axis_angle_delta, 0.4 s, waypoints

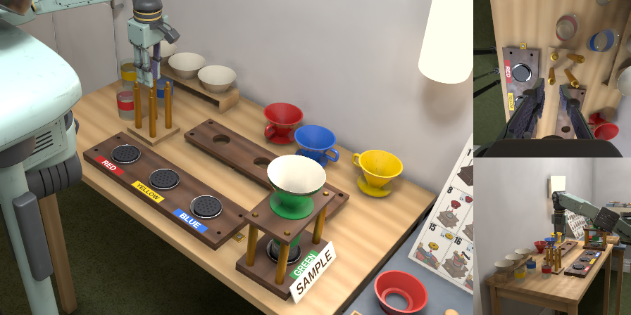R 617 134 198, 0 0 -100, 100 9 0, 27. Base. Camera -180 -765 906, 62 48 -62, 65 -76 6

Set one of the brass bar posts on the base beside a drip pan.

position: 0.0 0.0 -5.0
base: 0.0 0.0 0.0
